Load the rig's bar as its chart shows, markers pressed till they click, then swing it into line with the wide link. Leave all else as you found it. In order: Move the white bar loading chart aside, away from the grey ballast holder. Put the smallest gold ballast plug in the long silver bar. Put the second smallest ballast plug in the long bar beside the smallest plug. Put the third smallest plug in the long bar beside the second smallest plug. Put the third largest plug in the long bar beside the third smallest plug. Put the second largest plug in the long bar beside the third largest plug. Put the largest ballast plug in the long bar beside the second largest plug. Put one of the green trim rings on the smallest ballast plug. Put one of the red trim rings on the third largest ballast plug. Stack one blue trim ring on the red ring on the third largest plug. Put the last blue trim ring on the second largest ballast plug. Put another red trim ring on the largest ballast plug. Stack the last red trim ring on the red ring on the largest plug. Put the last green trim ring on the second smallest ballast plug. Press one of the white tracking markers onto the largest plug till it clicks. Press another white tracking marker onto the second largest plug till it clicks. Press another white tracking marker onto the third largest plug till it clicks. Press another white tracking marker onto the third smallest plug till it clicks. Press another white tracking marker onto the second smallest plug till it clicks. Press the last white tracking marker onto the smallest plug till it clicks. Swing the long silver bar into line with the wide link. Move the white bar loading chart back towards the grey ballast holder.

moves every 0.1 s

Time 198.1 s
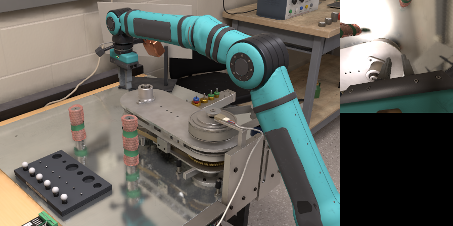C526 R454640576501600500435500576028

R436499456
R439498453
R441498451
R442498449
R444498447
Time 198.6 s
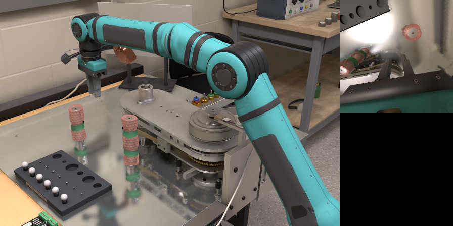C526 R432640560501600500435501576028

R446498445
R448499443
R449498442
R449498442
R449498442
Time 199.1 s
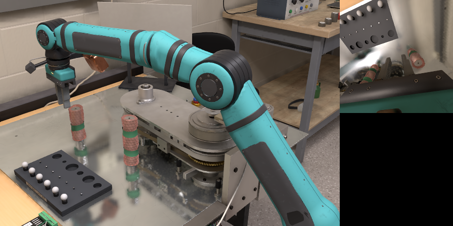C526 R411640539501600500435500576028

R449499442
R450504443
R452512444
R458527451
R467545461
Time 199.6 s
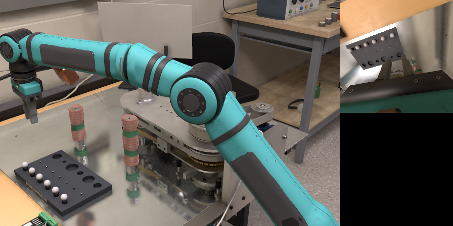C526 R390644515500600500435500576028

R478557473
R486565483
R493561489
R497550494
R500534497
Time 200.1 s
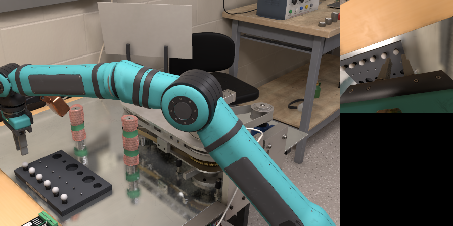C526 R383667508500600500435501576028

R501520499
hold
hold
R501500500
hold
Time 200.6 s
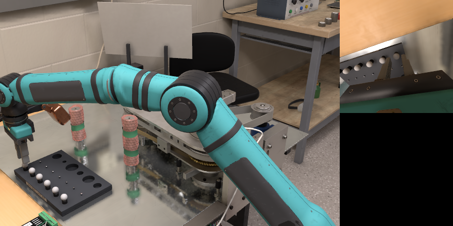C526 R383672507500600500435500576028

hold
hold
hold
R501498499
hold
R501497499
R501497499
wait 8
R501500499
R501503499
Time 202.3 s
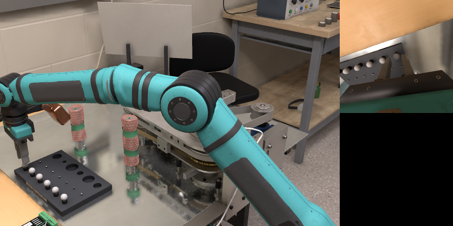C526 R383672507500600500435500576028

R502509499
R502514500
R502515500
R501512500
R501507499
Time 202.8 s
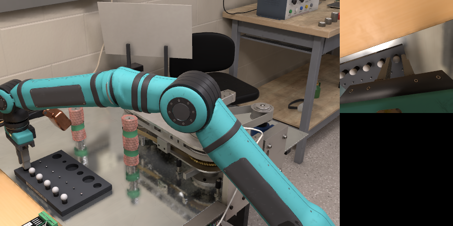C526 R384678507500600500435500576028

R501503499
hold
hold
R501499500500500500472
hold
